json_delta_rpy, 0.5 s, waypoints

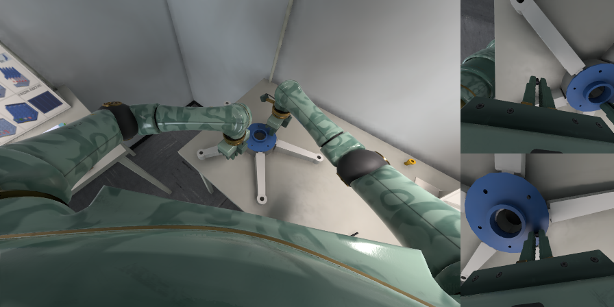R 538 -96 64, 1 -1 -100, 91 -42 1, 9. L 380 50 92, 0 -1 -100, 86 -51 0, 8. Base. Camera 114 12 618, 45 9 -89, 19 -98 0

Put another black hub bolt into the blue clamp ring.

{"right": {"position": {"x": 1.0, "y": 1.5, "z": 0.4}, "rotation": {"roll": 0.8, "pitch": -0.4, "yaw": -64.7}, "grip": 0.00}, "left": {"position": {"x": 0.1, "y": 0.0, "z": -0.1}, "grip": 0.00}, "base": {"forward": 0.1, "left": 0.2, "turn_left": 0.0}}
